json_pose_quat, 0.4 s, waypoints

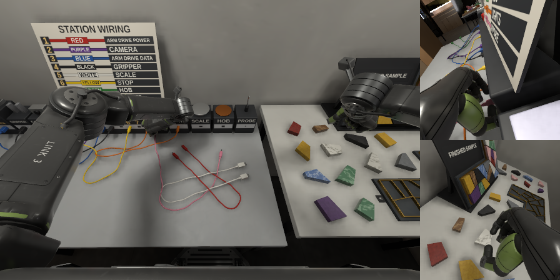R 483 -420 1024, 34 4 -94, 9 -100 -1, 11, tips 17 28 106, 18 65 108, 7 43 74, -10 40 66, -22 39 59. L 590 236 871, 25 21 -95, 12 -98 -18, 12, tips 17 -28 106, 17 -66 108, 6 -44 72, -10 -40 64, -22 -40 57. Base. Head 0 51. Camera 100 -2 1414, 62 0 -78, 0 -100 0
{"right": {"position": [0.483, -0.420, 1.024], "rotation": [0.011, -0.984, -0.045, -0.172], "gripper": 0.011, "thumb": [0.017, 0.028, 0.106], "index": [0.018, 0.065, 0.108], "middle": [0.007, 0.043, 0.074], "ring": [-0.010, 0.040, 0.066], "little": [-0.022, 0.039, 0.059]}, "left": {"position": [0.590, 0.236, 0.871], "rotation": [0.100, -0.985, -0.046, -0.131], "gripper": 0.012, "thumb": [0.017, -0.028, 0.106], "index": [0.017, -0.066, 0.108], "middle": [0.006, -0.044, 0.072], "ring": [-0.010, -0.040, 0.064], "little": [-0.022, -0.040, 0.057]}, "base": [0.000, 0.000, 0.000], "head": [0.001, 0.897]}

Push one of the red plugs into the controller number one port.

{"right": {"thumb": [0.017, 0.029, 0.106], "middle": [0.007, 0.043, 0.073], "little": [-0.021, 0.039, 0.059]}, "left": {"position": [0.544, 0.193, 0.894], "rotation": [0.073, -0.972, -0.180, -0.131], "gripper": 0.011, "index": [0.018, -0.066, 0.108], "middle": [0.006, -0.043, 0.074], "ring": [-0.010, -0.040, 0.066], "little": [-0.021, -0.039, 0.059]}}
